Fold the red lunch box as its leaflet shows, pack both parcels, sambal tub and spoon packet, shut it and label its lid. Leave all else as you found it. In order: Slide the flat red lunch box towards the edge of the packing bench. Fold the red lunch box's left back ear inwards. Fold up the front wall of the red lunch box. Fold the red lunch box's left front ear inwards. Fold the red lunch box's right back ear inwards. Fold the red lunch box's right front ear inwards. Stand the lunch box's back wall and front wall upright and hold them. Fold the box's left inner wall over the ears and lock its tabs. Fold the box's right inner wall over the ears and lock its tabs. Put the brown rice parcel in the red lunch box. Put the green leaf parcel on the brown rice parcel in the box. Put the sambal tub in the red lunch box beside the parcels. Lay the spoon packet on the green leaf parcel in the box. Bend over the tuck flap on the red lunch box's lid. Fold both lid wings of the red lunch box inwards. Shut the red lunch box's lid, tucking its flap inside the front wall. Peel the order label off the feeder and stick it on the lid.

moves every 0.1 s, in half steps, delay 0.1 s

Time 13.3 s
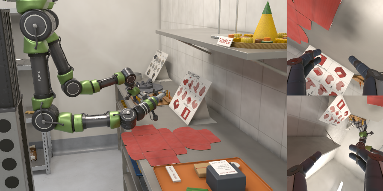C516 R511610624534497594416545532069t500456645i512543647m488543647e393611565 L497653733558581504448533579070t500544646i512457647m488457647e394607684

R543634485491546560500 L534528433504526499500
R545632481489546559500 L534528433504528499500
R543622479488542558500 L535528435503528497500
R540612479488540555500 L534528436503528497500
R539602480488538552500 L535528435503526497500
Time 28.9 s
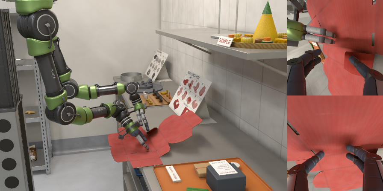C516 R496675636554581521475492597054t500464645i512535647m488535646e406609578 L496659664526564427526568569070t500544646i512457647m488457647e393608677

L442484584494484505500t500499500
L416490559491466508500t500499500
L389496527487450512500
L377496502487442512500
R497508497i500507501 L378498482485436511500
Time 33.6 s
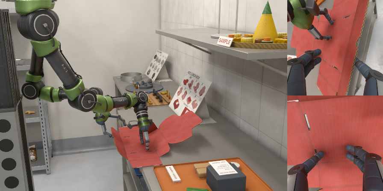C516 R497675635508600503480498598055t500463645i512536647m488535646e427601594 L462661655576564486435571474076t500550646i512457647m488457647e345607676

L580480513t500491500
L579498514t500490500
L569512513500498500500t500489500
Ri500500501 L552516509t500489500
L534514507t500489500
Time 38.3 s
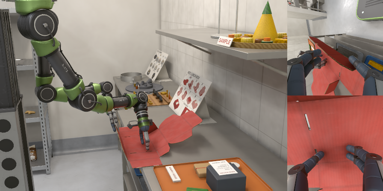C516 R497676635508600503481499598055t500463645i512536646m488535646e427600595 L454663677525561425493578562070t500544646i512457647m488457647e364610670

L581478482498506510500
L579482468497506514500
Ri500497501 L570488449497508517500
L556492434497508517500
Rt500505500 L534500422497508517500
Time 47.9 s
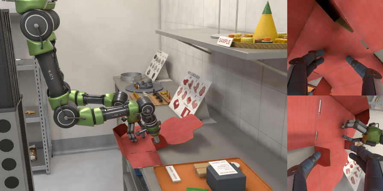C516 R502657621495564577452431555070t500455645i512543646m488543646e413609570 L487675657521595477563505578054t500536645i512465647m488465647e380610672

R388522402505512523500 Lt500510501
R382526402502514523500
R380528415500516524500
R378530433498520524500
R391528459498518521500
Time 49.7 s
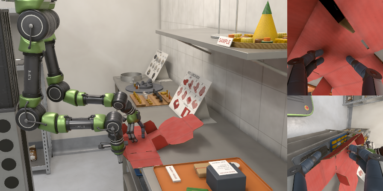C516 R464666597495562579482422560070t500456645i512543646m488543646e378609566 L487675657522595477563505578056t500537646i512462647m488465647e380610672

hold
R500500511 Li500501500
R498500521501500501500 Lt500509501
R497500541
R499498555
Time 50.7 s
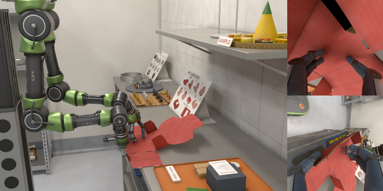C516 R469662609494561579483422560070t500455645i512543646m488543646e384610564 L487675657521595477563505577057t500538646i512463647m488465647e380610672

R554470562498492515500
R537478575497492517500t500502500 Lt500504500m500501500
R519486583497492517500t500503501 Lt500497500i500503500m500503500
R497500585497492517500 Lt500493499i500505499m500505499
R478510580497492514500t500504501
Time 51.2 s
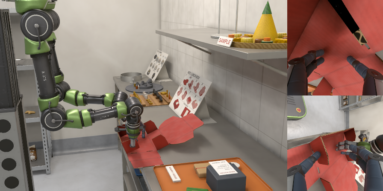C516 R478658623483562577488421561071t500454645i512543646m488543646e401611567 L487675657521595477563505577057t500538645i512464646m488466647e381610672

R461522566498494510500 Lt500494500i500506500
R450528552 Lt500496500i500504500m500499500
R452528534 Lt500497501i500503501
R462524518 Lt500499501m500498501
R477514508t500500499 Li500502501m500498501
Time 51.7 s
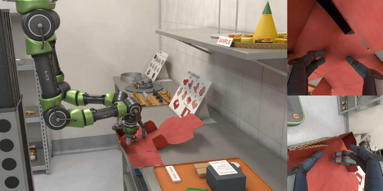C516 R470662634477562575491422561067t500458646i512543646m488543646e403611569 L488675657521595476563505578053t500536645i512464646m488468646e381610672

Rt500499499 Li500501500m500498500
Rt500498499 Lt500499500
Rt500497500
Lm500499500
Rt500496500 Lt500500501
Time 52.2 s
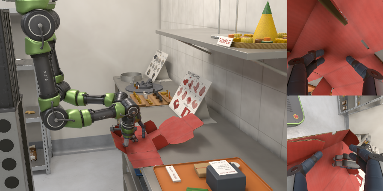C516 R468663635477562575491422561067t500459645i512543646m488543646e401611568 L488675657521595476563505578054t500537645i512464646m488466646e381610672

hold
Rt500495500
Rt500495501
Rt500495501
Rt500494501
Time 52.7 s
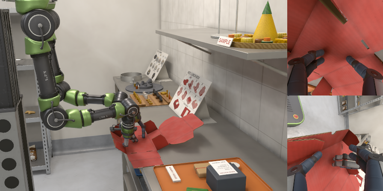C516 R468663635477561576491421561068t500458645i512543646m488543646e401611568 L488675657521595477563505578055t500537645i512465646m488466646e381610672

hold
hold
hold
Rt500495500
R506498497t500507500i500491500m500491500
R516490494t500511500i500488500m500488500
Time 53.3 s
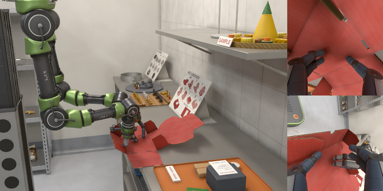C516 R468663635477561576491421561069t500456646i512543646m488543646e401611568 L488675657521595477563505578055t500537645i512465646m488466646e381610672

R535478479t500511500i500488500m500488500
R553466457500502497500t500512499i500488500m500488500
R555466430502504493500t500513500i500488500m500488500
R542472407503506486500t500503499i500499500m500499500
R525462409503506486500t500510498i500493499m500493499
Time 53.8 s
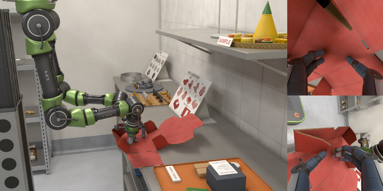C516 R475659629479561576490421561038t500472646i512527647m488527647e404610569 L488675657521595477563505578055t500537645i512464646m488466646e381610672

R511432433t500517494i500487496m500487496
R520422471499514499500t500502500i500497500m500497500
R542444507495534507500t500499501i500500501m500500501
R564476531492552512500t500503500i500497500m500497500
R578496540492564518500t500498502i500500501m500500501
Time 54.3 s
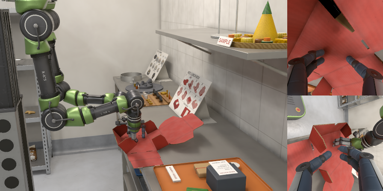C516 R481648617489562578492421561022t500481644i512520646m488520646e403611567 L488675657521595477563505578055t500537645i512465646m488466646e381610672

R578504540494568520500t500503499i500497499m500497499
R576504536495572518500t500496502i500502501m500502501
R569504534496572520500t500497501
R565502529498572521500
R558504525500572524500
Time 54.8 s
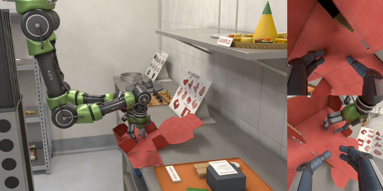C516 R498648625517566573532426559021t500481645i512519646m488519646e412609570 L488675657521595477563505578055t500537645i512464646m488466646e381610672

R553504522502572526500
R546504517503572527500
R540504514505572528500
R535504511504570531500
R528504510503570533500
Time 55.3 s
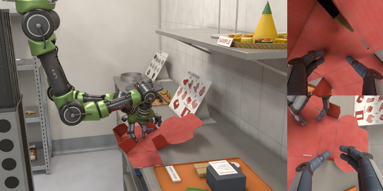C516 R509649629539570559569435532023t500479645i512520647m488520646e418608574 L488675657521595477563505578055t500537645i512464646m488466646e381610672

R524504508503568535500
R517504506503568535500
R515504505503568538500
R511502503503568538500
R511498503500568538500
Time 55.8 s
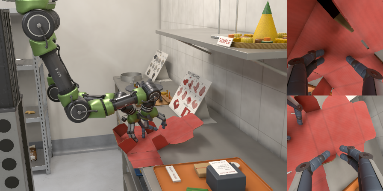C516 R514650631545580540588454491023t500479645i512520647m488520646e424606577 L488675657521595477563505577055t500537645i512464646m488466646e381610672

R510496502497568538500
R510494499497568538500
R510496493496570537500
R509496489496570534500
R508500485496572534500
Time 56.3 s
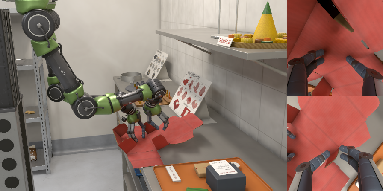C516 R517650630536591518583477448023t500479645i512520647m488520646e431603580 L488675657521595477563505577054t500537645i512464646m488466646e380610672

R505502485496572534500
R501506483497572535500
R495508486499570537500
R491508487501570537500
R490506490503560533500
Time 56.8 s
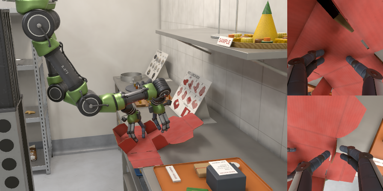C516 R517651627517599502550493414023t500479645i512520647m488520646e436600581 L488675657521595477563505577054t500537645i512464646m488466646e380610672

R489506494502548526500
R492502497502530517500
R494502500500516508500
R497500500
R500500500500502500500
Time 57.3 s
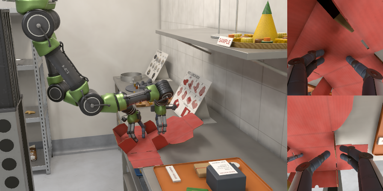C516 R515652625500600500521500402023t500479645i512520647m488520646e437600580 L488675657521595477563505577054t500537645i512464646m488466646e380610672

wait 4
R497498500
hold
hold
hold
R499506499
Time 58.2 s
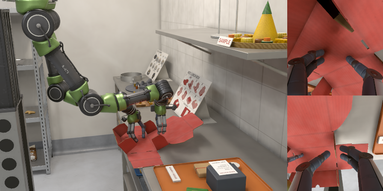C516 R515652625500600500520500402023t500479645i512520647m488520646e437600580 L488675657521595477563505577054t500537645i512464646m488466646e380610672

R500516500
R500530500
R501542501
R500548503
R499548501
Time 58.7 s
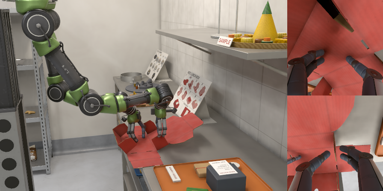C516 R515657625500600500520500402023t500479645i512520647m488520646e437600580 L488675657521595477563505577054t500537645i512464646m488466646e380610672

R499538501
R499528499500500500500
hold
hold
hold
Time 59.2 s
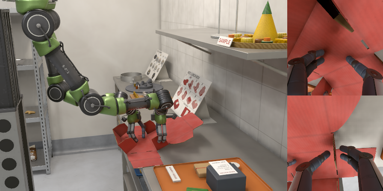C516 R515664625500600500521500402023t500479645i512520647m488520646e438600580 L488675657521595477563505577054t500537645i512464646m488466646e380610672

R499500501
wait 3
Rt500504500i500496500m500496500
Rt500505500i500495500m500495500
Rt500505500
Rt500505500i500495500m500495500
Rt500505500i500495500m500495500
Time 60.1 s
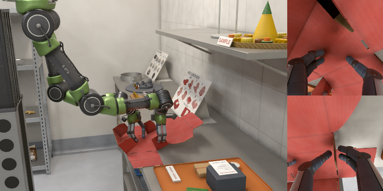C516 R515664625500600500521500402014t500484645i512515647m488515647e438600580 L488675657521595477563505577054t500537645i512464646m488466646e380610672

Rt500505500i500495500m500495500
Rt500505500i500495500m500495500
Rt500505500i500495500m500495500
Rt500505500i500495500m500495500
Rt500505500i500495500m500495500
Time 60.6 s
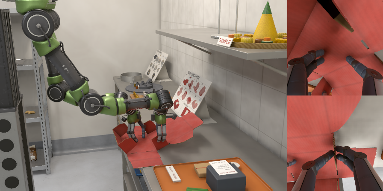C516 R515664625500600500521500402001t500490646i512509647m488509647e438600580 L488675657521595477563505577054t500536645i512464646m488466646e380610672

Rt500507496i500494497m500494497
Rt500515492i500488494m500488494
Rt500521487i500483491m500483491
R497498500502500496500i500484492m500484492
R493496498502500490500i500483492m500483492
R486496497504500480500t500520489
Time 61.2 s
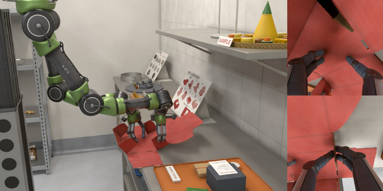C516 R515664625501600500520500402000t500493645i512507646m488507646e437600580 L488675657521595477563505577054t500536645i512464646m488466646e380610672

R479496498505500470500
R472496496509500462500
R468496494510500458500
R466498493510500455500
R466502493509500454500
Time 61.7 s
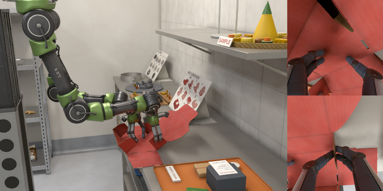C516 R511663624523597505521500402000t500493645i512507646m488507646e423606575 L488675657521595477563505577054t500536645i512464646m488466646e380610672

R468504494509500454500
R468506494509500454500
R468508494510500455500
R468510494510500455500
R470512495510500455500
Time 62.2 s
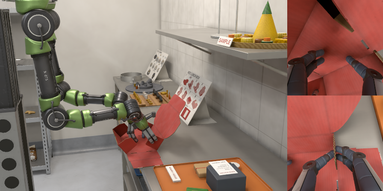C516 R506664623553584511521500402000t500493645i512507646m488507646e402611568 L488675657521595477563505577054t500536645i512464646m488466646e381610672

R472512493509500456500
R473514495507500461500
R476514495507500463500
R480514496507500469500
R483512497507500472500
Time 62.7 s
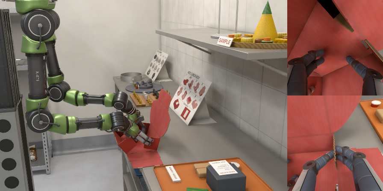C516 R501666622575564516521500402000t500493645i512507647m488507646e387610562 L488675657521595477563505577054t500536645i512464646m488466646e381610672

R486510497505500479500
R489508497503500486500
hold
hold
R496502501
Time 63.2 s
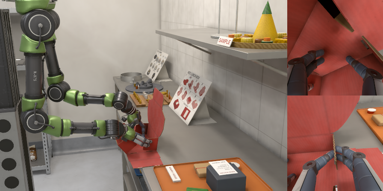C516 R499667622582554517520500402000t500493645i512507647m488507646e383610560 L488675657521595477563505577054t500536645i512464646m488466646e381610672

hold
hold
R496504501 L494506500
L492496497
R497506503 L478478485493494504500
L460456469487488501500i500500501m500499500
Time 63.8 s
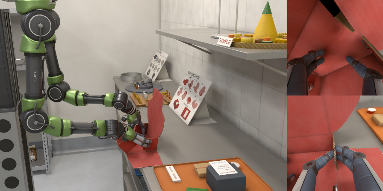C516 R499667622582554517520500402000t500493645i512507646m488507646e383610560 L487675657521595476563506577055t500537645i512465646m488466646e381610672

L435434454479478498500
L411420448476470495500i500499500
L394412462473462492500
L383412477475458491500
L375426488475454491500
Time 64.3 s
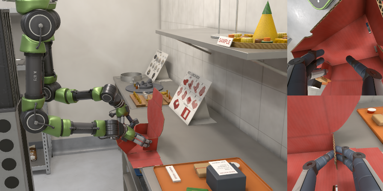C516 R499667622582554517520500402000t500493645i512507646m488507646e383610560 L472661648529590468548516586055t500537646i512465646m488465646e367611675

L369450491475454493500
Rt500519490i500483491m500482491 L378496480475458499500
L397540468473462503500
L435582456467462506500
L475604452464460506500
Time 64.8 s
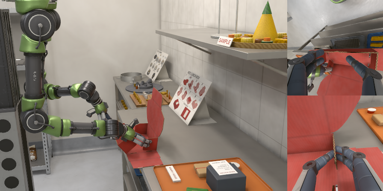C516 R499667622582554517520500402000t500493645i512507646m488507646e383610560 L449657644542583463521531593055t500537646i512464646m488465646e345606686

L513602458462458503500
L538584468463458501500
L547544483473470500500
L544506497
L539478504
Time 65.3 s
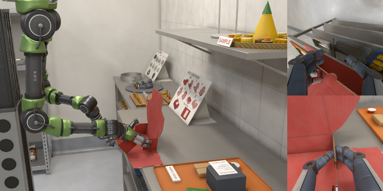C516 R499667622582554517520500402000t500493645i512507646m488507646e383610560 L453673637552574457496552585055t500537646i512464646m488465646e349607685

L538468509
L541470509
L541474509
L534480507
L524486505m500499500
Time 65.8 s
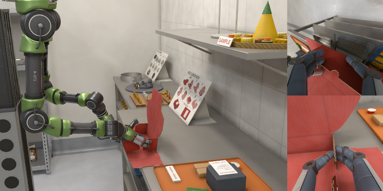C516 R499667622583554517520500402000t500493645i512507646m488507646e383610560 L461668638552573456495553584055t500537646i512464646m488465646e353609681

R497504500501500499500 L514492503
R494504500502500496500
R492506500503500492500
R489506500503500486500
R487506498503500486500 L499500499
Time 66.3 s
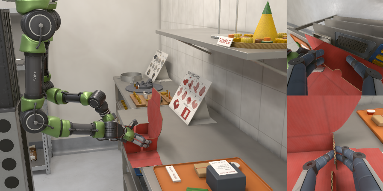C516 R499668622584551518520500402000t500493645i512507646m488507646e382610559 L463667639552574456495553584055t500537646i512464646m488465646e355609680

R487506498503500486500 Lm500498501
R490506498502500487500
hold
R496504498500500494500
hold
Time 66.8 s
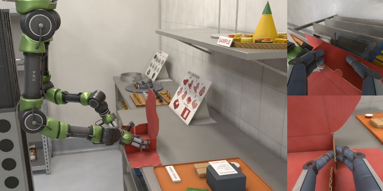C516 R497668621588544518520500402000t500493645i512507646m488507646e381609559 L463667639552573456496553584055t500537646i512464646m488465647e355609680

R497504500
hold
Lm500498500
hold
L497500500t500507500i500493500m500490500
L490500498m500488499
L476500509501498501500m500488499
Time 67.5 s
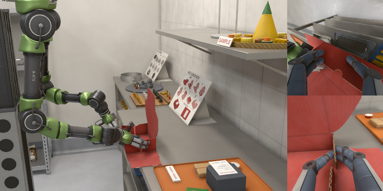C516 R497668621588544518520500402000t500493645i512507646m488507646e381609558 L463667639552573456496553584061t500539646i512462646m488461647e355609680

L458500534503498506500t500503500m500496500
L441502566502498511500m500501500
L425506599502498517500m500503500
L420510620502498520500m500503500
L424518630504500519500
